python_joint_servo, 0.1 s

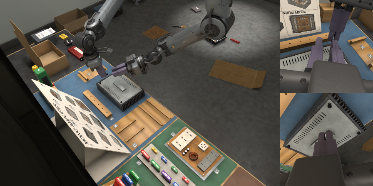R joints -13 -6 -18 90 3 -87 50, 291 -70 126, -17 11 -98, -58 -81 1, 3. L joints -11 17 -76 72 48 14 23, 249 -22 143, 83 -49 -27, -51 -86 1, 17. Torso joints 768. Base. Camera 645 677 868, -40 -53 -75, -74 66 -7
right.servo_j([-0.223, -0.098, -0.316, 1.575, 0.055, -1.521, 0.867])
right.gripper.move(0.003)
left.servo_j([-0.184, 0.293, -1.326, 1.257, 0.832, 0.245, 0.401])
left.gripper.move(0.017)
torso.move(0.768)
base.move(0.000, 0.000, 0.000)

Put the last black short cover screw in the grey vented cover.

right.servo_j([-0.219, -0.104, -0.325, 1.577, 0.030, -1.544, 0.837])
right.gripper.move(0.000)
left.servo_j([-0.181, 0.247, -1.328, 1.186, 0.847, 0.319, 0.402])
